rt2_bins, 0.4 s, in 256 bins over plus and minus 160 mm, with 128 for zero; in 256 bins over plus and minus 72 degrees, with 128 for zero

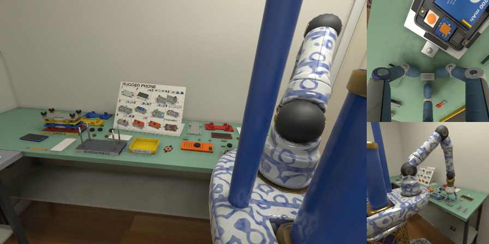R 389 -125 6, 1 0 -100, 100 1 1, 34, tips 0 -25 133, 21 12 132, -21 13 133. Base. Camera -400 273 504, 92 6 -40, 9 -100 5

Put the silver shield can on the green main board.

0 128 128 121 128 128 128 195 128 128 128 128 128 128 128 128 128 128 128 128
